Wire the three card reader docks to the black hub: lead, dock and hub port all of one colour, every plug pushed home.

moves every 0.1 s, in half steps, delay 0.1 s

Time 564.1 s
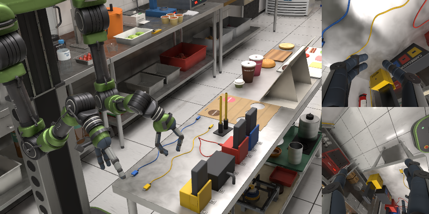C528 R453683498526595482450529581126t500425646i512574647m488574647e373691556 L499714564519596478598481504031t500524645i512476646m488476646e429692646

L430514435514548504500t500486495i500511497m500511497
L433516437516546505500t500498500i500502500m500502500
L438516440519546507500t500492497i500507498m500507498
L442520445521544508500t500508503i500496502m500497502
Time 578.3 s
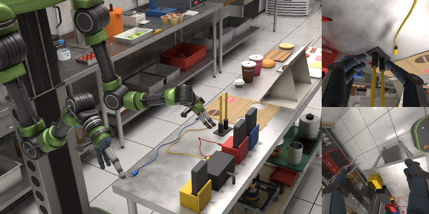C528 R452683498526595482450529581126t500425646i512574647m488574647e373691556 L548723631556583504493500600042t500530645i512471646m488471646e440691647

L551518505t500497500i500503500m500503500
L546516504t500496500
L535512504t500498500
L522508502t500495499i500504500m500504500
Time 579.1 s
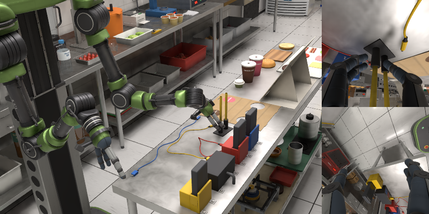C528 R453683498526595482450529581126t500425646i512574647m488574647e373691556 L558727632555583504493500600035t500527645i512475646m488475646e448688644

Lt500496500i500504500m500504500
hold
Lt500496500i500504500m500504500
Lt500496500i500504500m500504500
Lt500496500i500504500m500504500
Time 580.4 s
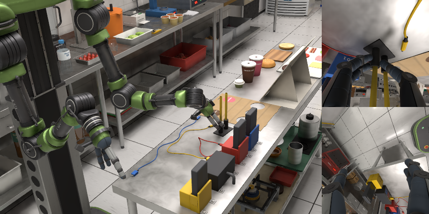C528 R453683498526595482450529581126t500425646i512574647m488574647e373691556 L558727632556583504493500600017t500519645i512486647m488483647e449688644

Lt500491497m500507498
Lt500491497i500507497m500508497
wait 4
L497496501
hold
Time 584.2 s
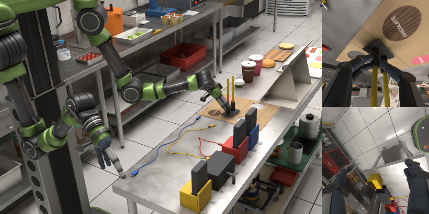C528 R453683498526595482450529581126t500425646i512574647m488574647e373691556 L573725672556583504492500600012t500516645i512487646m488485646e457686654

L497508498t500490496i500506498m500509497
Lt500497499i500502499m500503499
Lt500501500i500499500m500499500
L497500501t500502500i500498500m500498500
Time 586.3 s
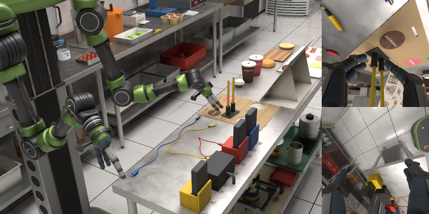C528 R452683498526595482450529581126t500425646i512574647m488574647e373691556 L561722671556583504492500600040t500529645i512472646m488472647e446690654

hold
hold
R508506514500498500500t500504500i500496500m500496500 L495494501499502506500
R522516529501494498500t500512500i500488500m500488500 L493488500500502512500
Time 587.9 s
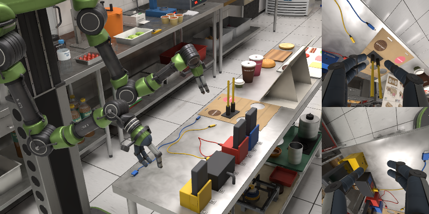C528 R485704532532594491433529568049t500467646i512533647m488533647e377691561 L545696673532595504503494600040t500529645i512472646m488472647e452688654

R558538567502486497500t500512497i500491498m500491498 L457440505503508502500
R544528552502490497500t500502500i500498500m500498500 L466452503
R527518533501492498500t500508498i500494499m500494499 L476468502
Rt500521491i500483494m500483494
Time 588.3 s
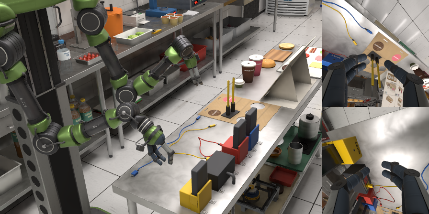C528 R495711543534594494428530563026t500479644i512522646m488522646e381690563 L538686674531595505507492599040t500529645i512472646m488472647e451688654

Rt500504499i500497499m500497499
R499500502t500492503i500504502m500504502
hold
hold
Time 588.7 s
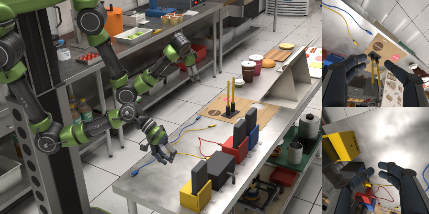C528 R497712545534594495427530561013t500486643i512516644m488516644e383690563 L536684674531595505508492599040t500529645i512472646m488472647e451688654

hold
hold
R497498498
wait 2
R497498498 B500502500
B500507500
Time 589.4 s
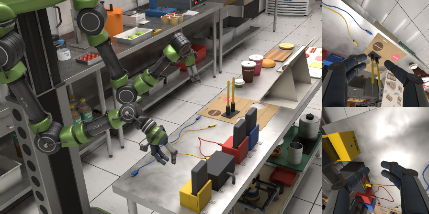C528 R497712545534594495427530561026t500478645i512521647m488521647e382690563 L536684674531595505508492599040t500529645i512472646m488472647e451688654

B501514500
B501521500
B501528500
B502535500
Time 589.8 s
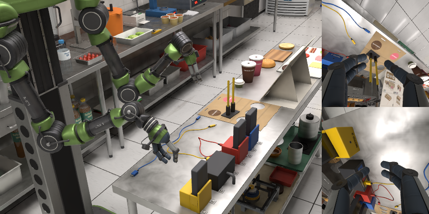C528 R500712548534594496427530561026t500478645i512521647m488521647e386690567 L539684677531595505508492599040t500529645i512472646m488472647e455688658

B502541500
B502547500
B503551500
B503555500
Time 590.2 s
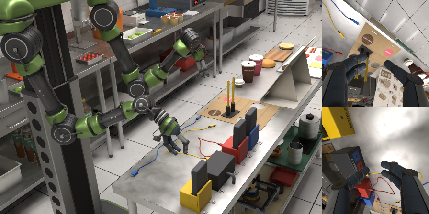C528 R511712562534594496427530561026t500478645i512521647m488521647e396690581 L550684691531595505508492599040t500529645i512472646m488472647e465688672

B503558501
B503561501
B503563500
B503564500
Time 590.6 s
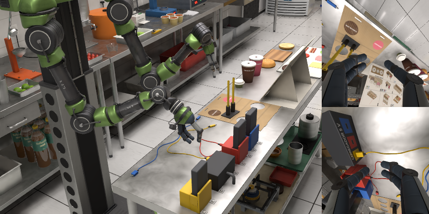C528 R527712582534594495426530561026t500478645i512521647m488521647e412690600 L566684711531595505507492599040t500529645i512472646m488472647e481688692

B503564500
B503563500
B503561500
B503558501
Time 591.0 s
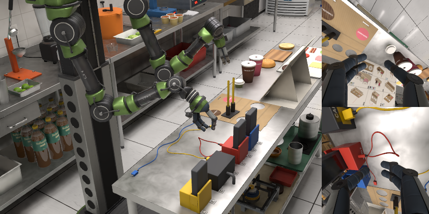C528 R544712605534594495426530561026t500478645i512521647m488521647e429690622 L583685734531595505508492599040t500529645i512472646m488472647e498688713

B503555501
B503552500
B503547500
B502541500
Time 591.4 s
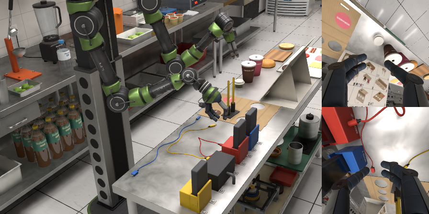C528 R559712624534594495426530561026t500478645i512521647m488521647e444690641 L598685753531595505507492599040t500529645i512472646m488472647e513688733

B501535500
B501529500
B501522500
B501514500
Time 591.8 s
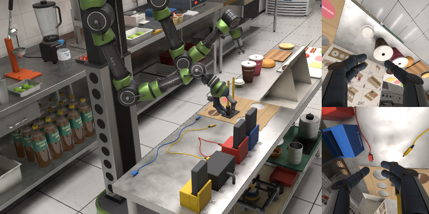C528 R569712636534594495426530561026t500478645i512521647m488521647e454690654 L608685765531595505507492599040t500529645i512472646m488472647e523688745

B501507500
hold
hold
hold
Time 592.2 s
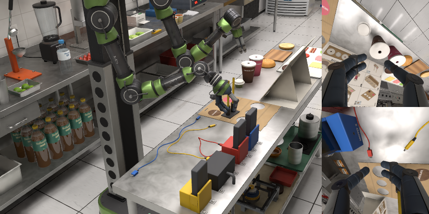C528 R572712639534594495426530561026t500478645i512521647m488521647e457690657 L610685768531595505507492599040t500529645i512472646m488472647e525688748

hold
hold
hold
hold
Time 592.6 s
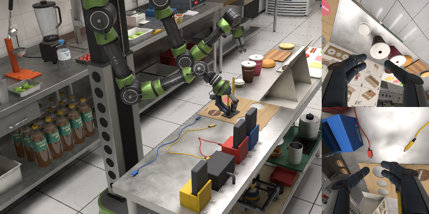C528 R571712639534594495426530561026t500478645i512521647m488521647e457690657 L610684768531595505507492599040t500529645i512472646m488472647e525688748

hold
hold
R502500497501500510500
R509504493503498523500
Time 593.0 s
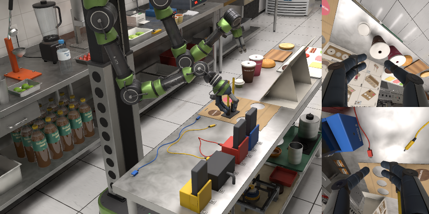C528 R571712639534594495426530561026t500478645i512521647m488521647e457690657 L610684768531595505507492599040t500529645i512472646m488472647e525688748

R520512486503498534500
R529522478505496543500
R542538465505494543500
R551554454505490538500
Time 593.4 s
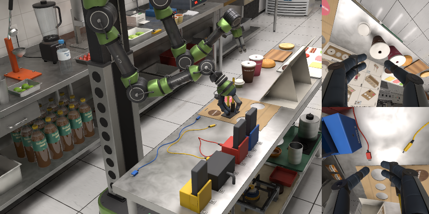C528 R574714638519598497422517560026t500478645i512521647m488521647e466687656 L610684768531595505507492599040t500529645i512472646m488472647e525688748

R544564457504492528500
R530564465501494517500
R512548479502496508500
hold
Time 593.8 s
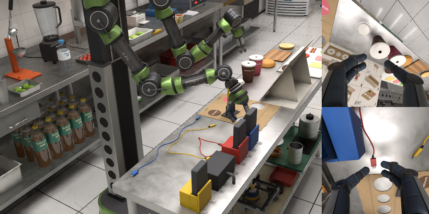C528 R581724631501600500418501557026t500478645i512521647m488521647e481680652 L610685768531595505507492599040t500529645i512472646m488472647e525688748

hold
hold
hold
hold
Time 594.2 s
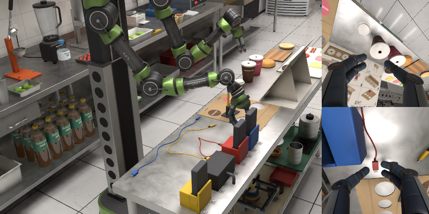C528 R582727630500600500417500556026t500478645i512521647m488521647e482679651 L610684768531595505507492599040t500529645i512472646m488472647e525688748

R498520499498502499500
R498538499498504499500
R497548501
R497542501t500504500i500496500m500496500
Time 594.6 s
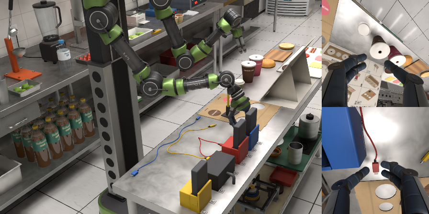C528 R582731630500600500418500557026t500478645i512521647m488521647e481679652 L610685768531595505507492599040t500529645i512472646m488472647e525688748

R497532501t500505500i500495500m500495500
R497524498t500505500i500495500m500495500
Rt500505500i500495500m500495500
Rt500505500i500495500m500495500
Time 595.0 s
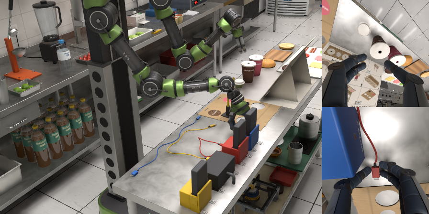C528 R582736630500600500418500558016t500483645i512516647m488516647e481679652 L610684768531595505507492599040t500529645i512472646m488472647e525688748

Rt500499500i500495500m500499500
Rt500499500i500495500
Ri500495500
Ri500495500
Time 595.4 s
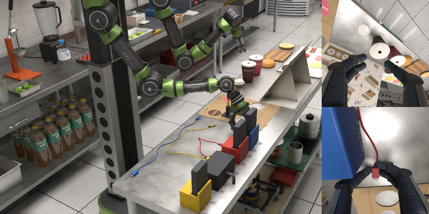C528 R582736630500600500418501558013t500483646i512511647m488516647e481679652 L610684768531595505507492599040t500529645i512472646m488472647e525688748

Ri500497500
Rt500505498i500496498m500496498
Rt500511496i500493496m500492497
Rt500514494i500490495m500489496
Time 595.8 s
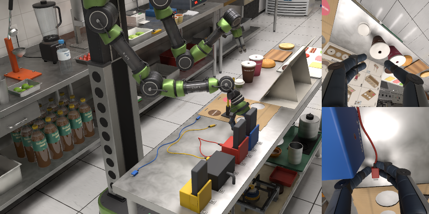C528 R582736630500600500418501558012t500483645i512509647m488515646e481679652 L610684768531595505507492599040t500529645i512472646m488472647e525688748

R496502500t500513495
R496494500m500490497
R495482501
R492458505499504497500
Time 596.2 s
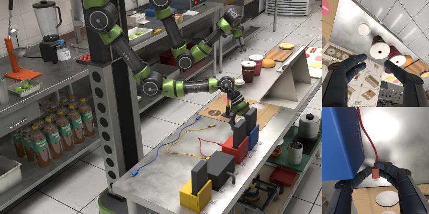C528 R582736630500600500418500558010t500485645i512509646m488515646e481679652 L610684768531595505507492599040t500529645i512472646m488472647e525688748

R490436508498510492500
R479424511498518485500
R467422513497528477500
R454432507498534473500
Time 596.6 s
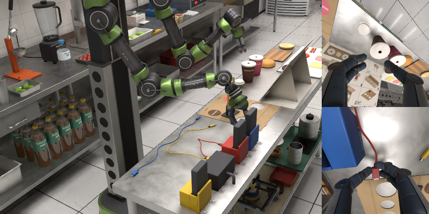C528 R580727631505600499422505563010t500485644i512509646m488515647e479681653 L610684768531595505507492599040t500529645i512472646m488472647e525688748

R445440498498538473500
R438452479499540474500
R431460463501542475500
R422470447502544478500
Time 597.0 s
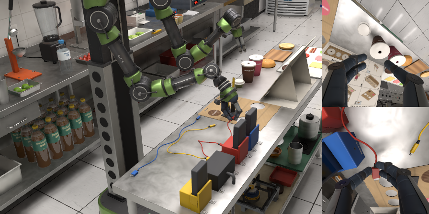C528 R572718630519598495438516577010t500485644i512509646m488515647e468686655 L610684768531595505507492599040t500529645i512472646m488472647e525688748

R416476434503546479500
R411482423505546484500
R409484415505548487500
R408488408505548491500
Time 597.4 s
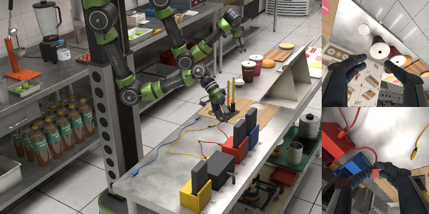C528 R560714620528595491461520590010t500485644i512509646m488515647e457689654 L610684768531595505507492599040t500529645i512472646m488472647e525688748

R409490403506550494500
R411492403507550500500
R414494402508550502500
R417496404509548505500
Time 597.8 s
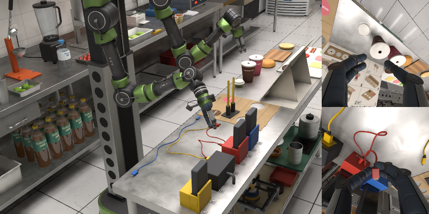C528 R546712604528595487487517598010t500485644i512509646m488515647e450691653 L610684768531595505507492599040t500529645i512472646m488472647e525688748

R421498406510548506500
R426502409511548509500
R428508413512548512500
R433516418513546513500
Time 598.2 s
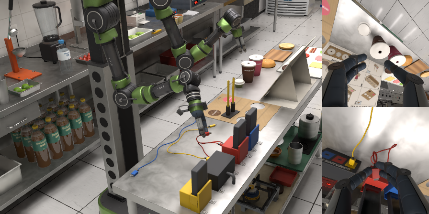C528 R534712590522597486513511599010t500485644i512509646m488515647e450691650 L610684768531595505507492599040t500529645i512472646m488472647e525688748

R438522421515546514500
R445530425516544516500
R450534428518542517500
R457540435518540517500
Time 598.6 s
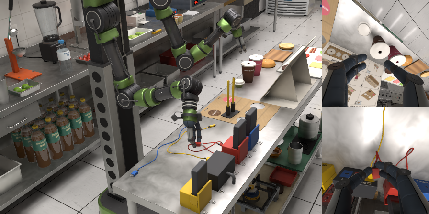C528 R524716577511599490536505593010t500485644i512509646m488515647e455689645 L610684768531595505507492599040t500529645i512472646m488472647e525688748

R465544442516536516500
R480544448512528514500
R492540458510520511500
R500528472506512506500
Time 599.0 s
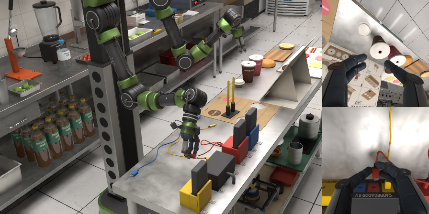C528 R519723568501600498552501585010t500485644i512509646m488515647e461686637 L610684768531595505507492599040t500529645i512472646m488472647e525688748

hold
hold
R498500499500502500500
R497500501
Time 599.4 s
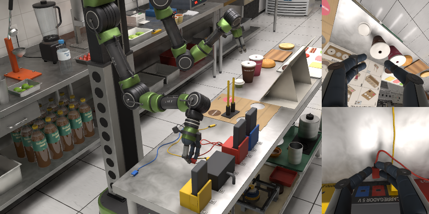C528 R520726565499600500556500583010t500485644i512509646m488515647e463684634 L610684768531595505507492599040t500529645i512472646m488472647e525688748

hold
R501500498
R518504490505500496500
R535508481510498492500
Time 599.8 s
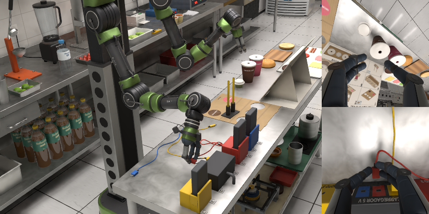C528 R520726565499600500556500583010t500485644i512509646m488515647e464684634 L610684768531595505507492599040t500529645i512472646m488472647e525688748

R533508480510498492500
hold
R508500495504500498500
hold
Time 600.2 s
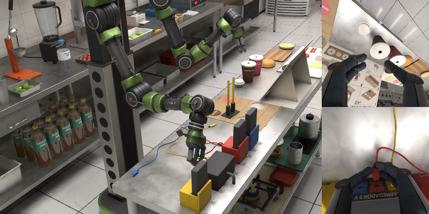C528 R525728563503600505555495583010t500485644i512509646m488515647e467682630 L610684768531595505507492599040t500529645i512472646m488472647e525688748

hold
hold
R505500496
R511500490501500498500
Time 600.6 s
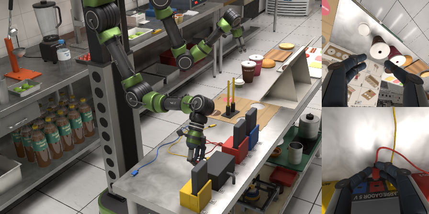C528 R525728563503600505556494583010t500485644i512509646m488515647e467682630 L610684768531595505507492599040t500529645i512472646m488472647e525688748

R518500485
R522498483
R520498486
R516498489
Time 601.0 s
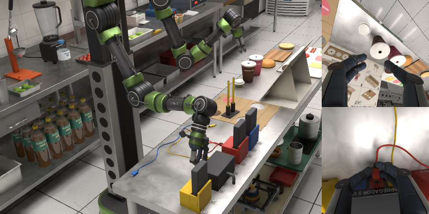C528 R528728560503600506556493583010t500485644i512509646m488515647e470680628 L610684768531595505507492599040t500529645i512472646m488472647e525688748

hold
hold
hold
hold
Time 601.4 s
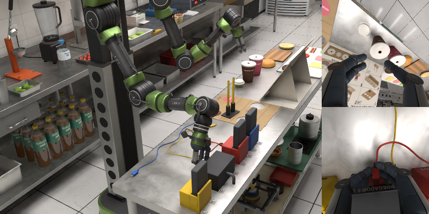C528 R529728560503600506556493583010t500485644i512509646m488515647e471679626 L610684768531595505507492599040t500529645i512472646m488472647e525688748

hold
R506498494t500518492i500485494m500484494
R511498490t500525487i500480490m500479490
R514498488t500525486i500479490m500478490
R518498485
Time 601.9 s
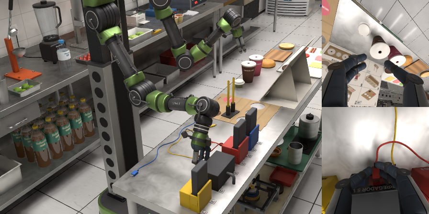C528 R529728559503600506556493583009t500486644i512509646m488515646e472678626 L610684768531595505507492599040t500529645i512472646m488472647e525688748

R522498483
R525498482
hold
hold
